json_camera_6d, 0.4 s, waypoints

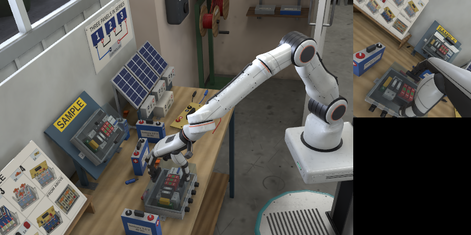R -25 219 1391, 9 81 58, -94 -11 31, 115, tips 21 0 177, 34 136 178, 9 136 178, -14 60 79, -31 59 72. Base. Camera 1102, -9 -81 -58
{"arm": {"position": [-0.025, 0.219, 1.391], "rotation": [-0.317, 0.579, -0.751, -0.944, -0.114, 0.311], "gripper": 0.115, "thumb": [0.021, 0.000, 0.177], "index": [0.034, 0.136, 0.178], "middle": [0.009, 0.136, 0.178], "ring": [-0.014, 0.060, 0.079], "little": [-0.031, 0.059, 0.072]}, "base": [0.000, 0.000, 0.000]}

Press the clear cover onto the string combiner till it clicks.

{"arm": {"position": [-0.023, 0.232, 1.401], "rotation": [-0.318, 0.577, -0.753, -0.943, -0.113, 0.312], "gripper": 0.100, "thumb": [0.025, 0.064, 0.168], "index": [0.032, 0.101, 0.178], "middle": [0.008, 0.105, 0.175], "ring": [-0.014, 0.061, 0.079], "little": [-0.030, 0.059, 0.072]}, "base": [0.000, 0.000, 0.000]}
